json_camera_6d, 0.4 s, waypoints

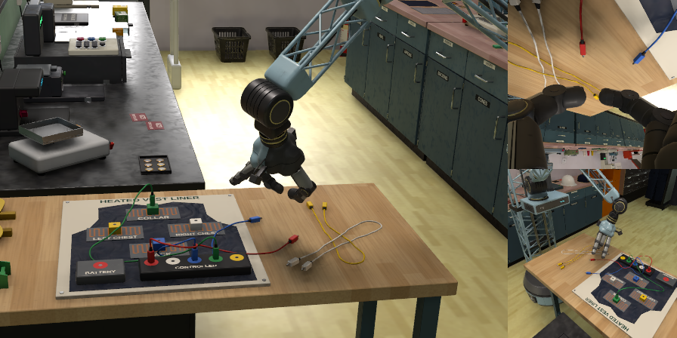R 74 55 1829, 17 68 71, -80 -32 50, 15, tips 0 -20 158, 30 125 157, 0 18 160, -30 122 160. Base. Camera 1701, 4 -93 -36
{"arm": {"position": [0.074, 0.055, 1.829], "rotation": [-0.571, 0.656, -0.494, -0.803, -0.321, 0.503], "gripper": 0.015, "thumb": [0.000, -0.020, 0.158], "index": [0.030, 0.125, 0.157], "middle": [0.000, 0.018, 0.160], "ring": [-0.030, 0.122, 0.160]}, "base": [0.000, 0.000, 0.000]}

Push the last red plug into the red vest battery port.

{"arm": {"position": [0.090, 0.114, 1.863], "rotation": [-0.533, 0.739, -0.413, -0.814, -0.315, 0.488], "gripper": 0.015, "thumb": [0.000, -0.021, 0.158], "index": [0.030, 0.125, 0.157], "middle": [0.000, 0.019, 0.160], "ring": [-0.030, 0.126, 0.155]}, "base": [0.000, 0.000, 0.000]}
